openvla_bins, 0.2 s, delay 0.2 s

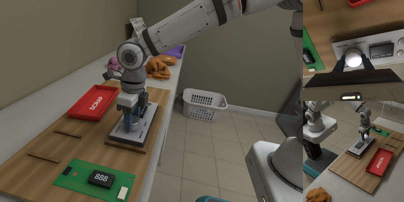R -63 69 521, -7 85 52, 34 -47 82, 50. Camera 1258, 7 -85 -52

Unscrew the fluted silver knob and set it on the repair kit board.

128 129 128 122 197 169 151
